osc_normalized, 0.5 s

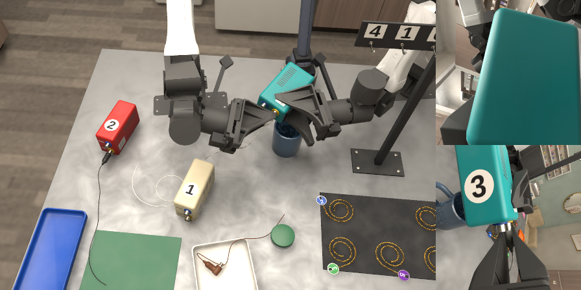R 255 -131 174, 18 94 -28, 28 22 94, 12. L 216 -107 168, 13 -99 6, -17 -8 -98, 50. Camera 785 -270 850, -57 3 -82, 7 100 -1

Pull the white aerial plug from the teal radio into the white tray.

[0.038, -0.044, 0.023, 0.047, 0.011, -0.032, 0.82, 0.029, -0.035, 0.027, -0.001, 0.005, 0.003, -0.06]
